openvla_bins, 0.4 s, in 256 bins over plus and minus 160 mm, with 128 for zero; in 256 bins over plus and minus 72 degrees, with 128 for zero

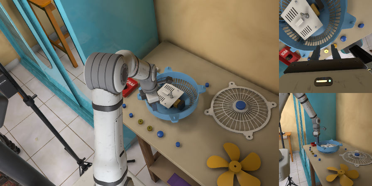R 63 52 1197, 16 59 79, 26 75 -61, 37. Camera 1095, -16 -61 -78

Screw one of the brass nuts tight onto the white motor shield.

111 181 131 121 100 91 85
